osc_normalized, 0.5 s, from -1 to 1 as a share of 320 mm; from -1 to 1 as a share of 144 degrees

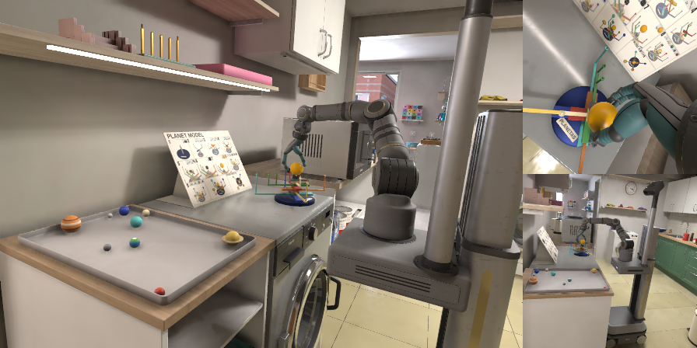R 461 -284 146, -38 -2 -93, 92 4 -38, 59, tips 13 3 105, 18 75 105, 4 75 105. Base. Camera -15 919 348, 46 -87 -18, -88 -47 5

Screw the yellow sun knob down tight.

[-0.010, 0.003, -0.003, -0.001, 0.000, 0.421, -0.48, 0.000, 0.000, 0.000, 0.000, 0.000, 0.000, 0.000, 0.000, 0.000, 0.000, 0.000, 0.000]
